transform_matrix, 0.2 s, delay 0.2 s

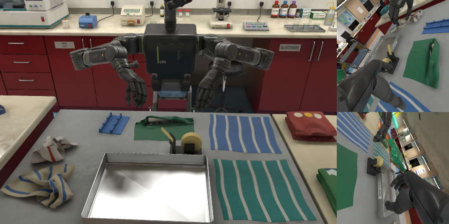R 656 -115 982, 49 -4 -87, 50 84 24, 43, tips 15 18 124, 21 76 125, 4 76 125, -12 77 122, -28 79 109. L 577 168 951, 0 0 -100, -79 62 0, 96, tips 15 12 123, 21 -104 125, 4 -106 125, -12 -107 122, -28 -104 102. Base. Camera 1634 68 1520, -86 -4 -51, -5 100 0
right matrix: -0.715 0.495 0.493 0.656 0.548 0.835 -0.044 -0.115 -0.433 0.239 -0.869 0.982; gripper: 0.043; thumb: 0.015 0.018 0.124; index: 0.021 0.076 0.125; middle: 0.004 0.076 0.125; ring: -0.012 0.077 0.122; little: -0.028 0.079 0.109
left matrix: -0.619 -0.785 0.000 0.577 -0.785 0.619 0.005 0.168 -0.003 0.003 -1.000 0.951; gripper: 0.096; thumb: 0.015 0.012 0.123; index: 0.021 -0.104 0.125; middle: 0.004 -0.106 0.125; ring: -0.012 -0.107 0.122; little: -0.028 -0.104 0.102
base: 0.000 0.000 0.000

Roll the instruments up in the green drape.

right matrix: -0.754 0.643 0.137 0.621 0.647 0.762 -0.015 -0.135 -0.114 0.077 -0.991 0.949; thumb: 0.015 0.018 0.125; index: 0.021 0.075 0.125; little: -0.027 0.078 0.109
left matrix: -0.619 -0.785 0.000 0.577 -0.785 0.619 0.004 0.168 -0.003 0.003 -1.000 0.952; thumb: 0.015 0.012 0.124; index: 0.021 -0.106 0.125; ring: -0.013 -0.107 0.122; little: -0.028 -0.104 0.103
